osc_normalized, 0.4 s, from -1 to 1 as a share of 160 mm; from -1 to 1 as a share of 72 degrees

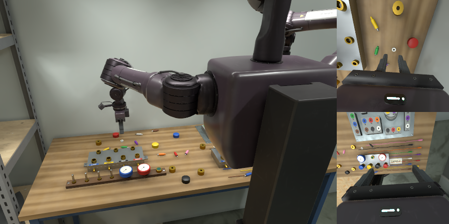R 406 -314 344, 0 0 -100, 0 -100 0, 110. L 601 394 76, 0 -1 -100, 100 0 0, 30. Base. Camera -482 380 673, 89 -19 -42, -21 -98 1

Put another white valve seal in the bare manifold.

[-0.001, -0.002, 0.000, 0.000, 0.000, 0.000, -1.00, 0.029, 0.010, -0.180, 0.002, -0.002, 0.000, 0.46, 0.000, 0.000, 0.000]
